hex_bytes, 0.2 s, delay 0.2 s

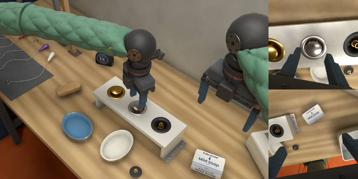R 215 516 423, 0 100 0, 73 0 -69, 110. L 20 677 603, 0 100 0, 49 0 -87, 47. Camera 802, 1 72 69, 100 -1 0

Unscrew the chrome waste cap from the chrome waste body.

8008008008008008000008047FA8707FE7FE9BB92E
